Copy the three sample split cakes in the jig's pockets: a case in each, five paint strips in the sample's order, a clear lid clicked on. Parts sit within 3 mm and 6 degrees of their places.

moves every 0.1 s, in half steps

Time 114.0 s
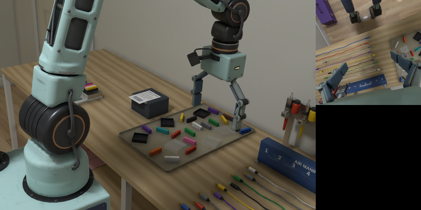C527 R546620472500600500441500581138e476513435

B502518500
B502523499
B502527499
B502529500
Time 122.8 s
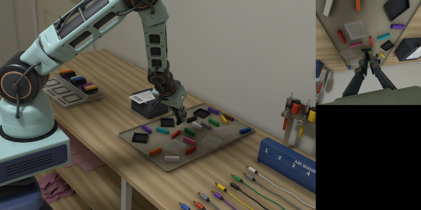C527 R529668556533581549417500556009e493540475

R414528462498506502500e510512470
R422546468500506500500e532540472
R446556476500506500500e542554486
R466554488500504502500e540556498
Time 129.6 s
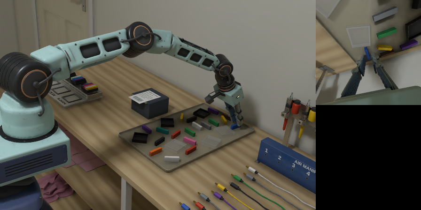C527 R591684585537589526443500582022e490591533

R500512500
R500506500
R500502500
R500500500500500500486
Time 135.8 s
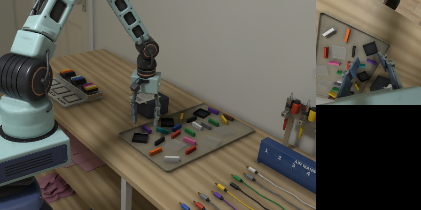C527 R499674557501600505401500517064e451535529

R484540492492490502500e498526528
R494526496494494502500e498520520
R498512500
hold
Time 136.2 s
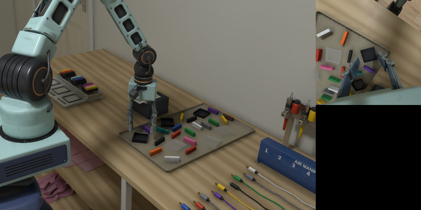C527 R497680556500600500401500511064e451539533

hold
hold
R498512500
R496526500
R498528500
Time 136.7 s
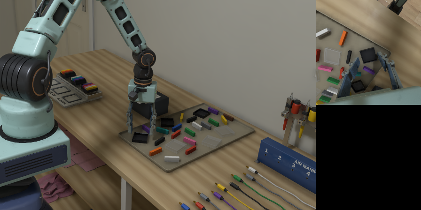C527 R497682556500600500401500511064e452541534

R500522500
R500516500
R500510500
R500506500
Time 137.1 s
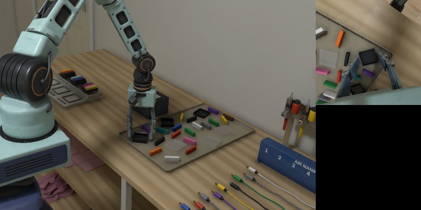C527 R497687556500600500401500511064e454543535

hold
hold
R500500500500500500485
hold
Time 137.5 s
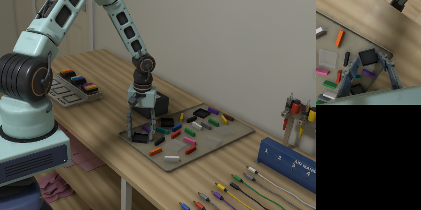C527 R497687556500600500401500511063e454543535

hold
hold
hold
R500500500500500500492
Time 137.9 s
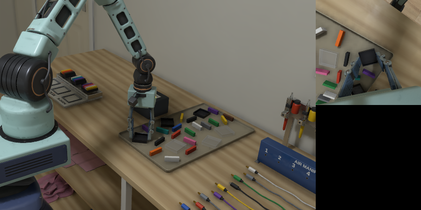C527 R497687556500600500401500511054e454543535

hold
hold
R500484500500500500504
R500464500
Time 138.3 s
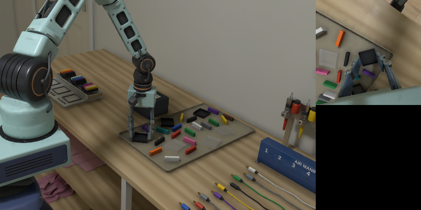C527 R497687556500600500401500511054e453542535

R498444500
R500432500
R500426500e464460474
R500428500500500500500e464464474
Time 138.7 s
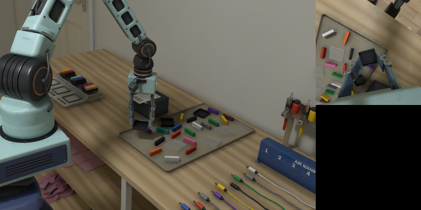C527 R497672556500600500401500511054e447534529

R500442500
R500458500
R500478500
hold
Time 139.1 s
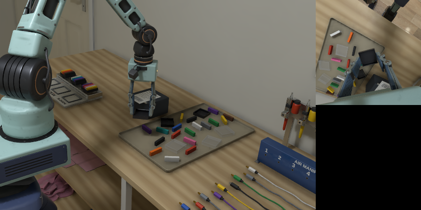C527 R496662556500600500401500511054e443529525

hold
hold
B500501500
B499506500
B499513500
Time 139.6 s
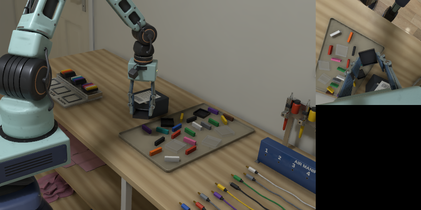C527 R496662556500600500401500511054e443529526

B499520500
B498525500
B498529500
B498532499
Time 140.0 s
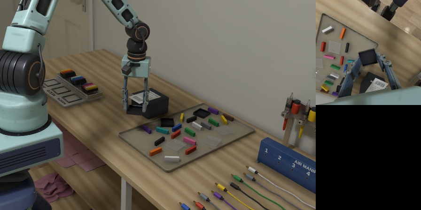C527 R489662564500600500401500511054e436529533

B497534499
B497534500
B498532500
B498529500
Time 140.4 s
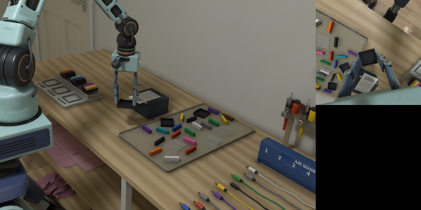C527 R479662576500600500401500511054e426529545

B498525500
R500500500 B498520500
B499514500
B500507500
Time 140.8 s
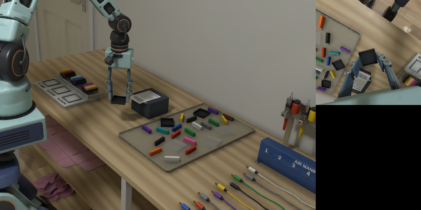C527 R474662582500600500401500511054e420529552

hold
hold
hold
hold
